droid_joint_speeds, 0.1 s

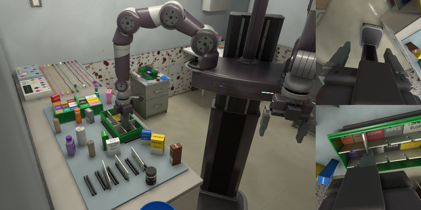R joints 79 56 31 90 -3 2 -36, 127 -522 60, 0 -1 -100, -63 -78 1, 2. L joints -18 11 24 122 0 23 18, 335 101 299, 0 0 -100, 0 -100 0, 94. Torso joints 867. Base. Camera 977 -102 718, -83 -24 -50, -29 96 2

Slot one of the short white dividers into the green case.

[0.00, 0.07, 0.00, -0.07, -0.01, 0.00, 0.01, 0.97, 0.00, 0.00, 0.00, 0.00, 0.00, 0.00, 0.00, 0.00, 0.000, 0.000, 0.000, 0.00]
